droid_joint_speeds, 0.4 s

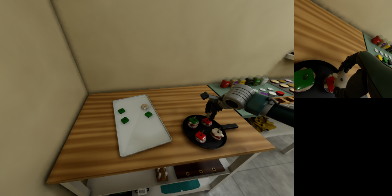R joints 47 96 -50 114 62 -63 57, 460 -456 940, -1 0 -100, 88 -47 -1, 40, tips 15 16 124, 23 69 126, 6 74 125, -10 42 60, -21 40 53. Torso joints 638. Base. Head -14 37. Camera 135 -27 1373, 77 -19 -61, -25 -97 0

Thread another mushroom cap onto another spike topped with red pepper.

[-0.09, -0.02, -0.10, -0.01, -0.13, 0.15, 0.10, 0.74, 0.000, 0.000, 0.000, 0.000, 0.000, 0.000, 0.000, 0.000, 0.000, 0.000, 0.000, 0.000, 0.000, 0.000, 0.000, 0.000, 0.000, 0.000, 0.000, 0.00, 0.00]
